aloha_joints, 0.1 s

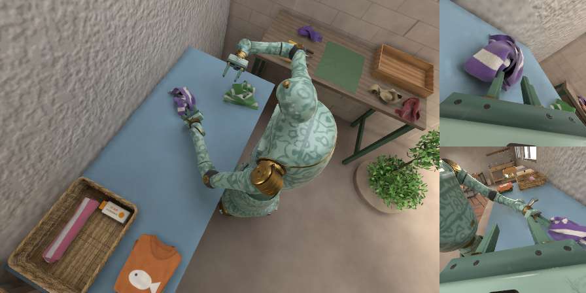R joints 83 78 -81 98 -42 81 -115, 450 -270 253, 0 96 -27, 100 0 -1, 60. L joints 47 9 -59 74 -146 15 26, 605 -102 48, 61 -75 -25, -57 -64 52, 37. Torso joints 275. Base. Camera 230 575 1148, 9 -43 -90, -90 -43 12
[0.816, 0.154, -1.028, 1.287, -2.552, 0.257, 0.454, 0.33, 1.447, 1.365, -1.422, 1.716, -0.726, 1.419, -2.009, 0.55, 0.275, 0.000, 0.000, 0.000]

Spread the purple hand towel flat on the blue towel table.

[0.820, 0.133, -1.025, 1.266, -2.558, 0.258, 0.450, 0.33, 1.447, 1.365, -1.422, 1.716, -0.726, 1.419, -2.010, 0.55, 0.275, 0.000, 0.000, 0.000]
